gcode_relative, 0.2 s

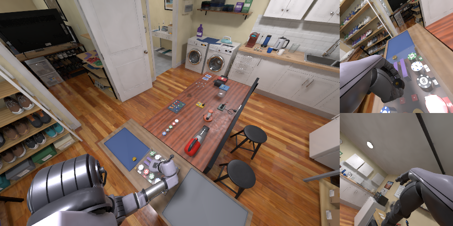R 317 -250 429, 88 0 -47, 47 0 88, 96, tips 15 -12 123, 26 105 124, 5 106 125, -16 106 122, -40 102 103. L 253 341 110, 4 4 -100, 62 -79 0, 23, tips 14 -27 124, 22 -64 125, 5 -65 125, -12 -43 56, -28 -39 51. Base. Head 59 48. Camera 200 68 998, 34 57 -75, 86 -51 0

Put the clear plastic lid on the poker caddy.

T2 G91 G1 X-0.4 Y-0.8 Z-0.1 A0.0 B0.0 C-1.7 S7.7
T2 M100 (thumb) 1.2 -0.3 -0.1
T2 M100 (little) -0.3 -1.2 -0.3
